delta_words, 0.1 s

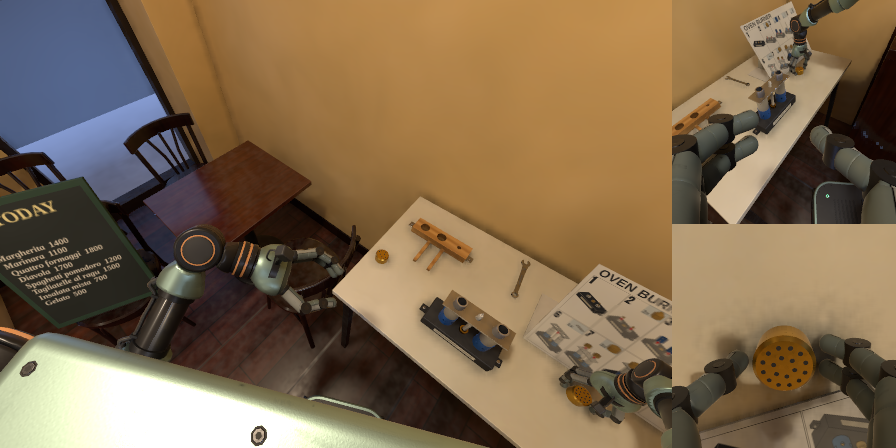R 656 863 73, 0 100 0, -51 0 86, 57, tips 0 -38 146, 12 36 146, -12 36 146. L -10 482 217, 88 46 -8, -14 11 -98, 42, tips 0 30 146, 12 -29 147, -12 -29 147. Base. Head 12 53. Camera 884, 0 80 60, 100 0 0

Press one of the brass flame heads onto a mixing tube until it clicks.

R right 1 up 1 open 1t500500500i500500500m500500500 L right 0 tipaway 0 open 1t500500500i500500500m500500500 B500500500 E500500
